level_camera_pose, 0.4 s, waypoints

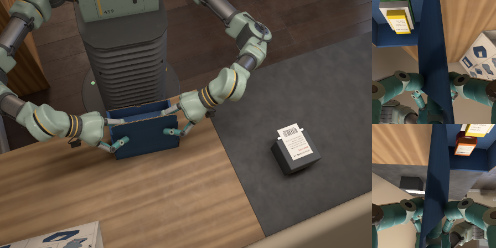R -114 983 388, 78 61 16, 5 -31 95, 13, tips 0 -18 144, 13 13 144, -6 3 141. L -4 983 418, -75 61 -25, 52 31 -80, 18, tips 0 21 145, 17 -11 145, -8 -3 142. Base. Camera 2024, 6 92 39, 100 -6 0
R472746347578561516505469595013t500500500i500500500m500500500 L499746354425561475552531420018t500500500i500500500m500500500 B500500500

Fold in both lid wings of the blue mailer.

R464741345577561516509464593057t500481501i522505503m478513505 L507741356425561476554536424055t500516501i517492501m483488504
